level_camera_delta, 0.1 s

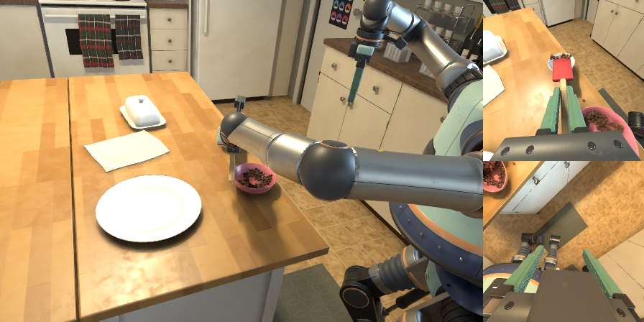R 354 344 942, 0 100 0, 37 0 93, 80. L 21 489 840, 0 64 77, 100 -1 0, 13. Camera 1427, 5 54 84, 100 -9 0

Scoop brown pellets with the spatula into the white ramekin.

R500500500 L499492505486500500487
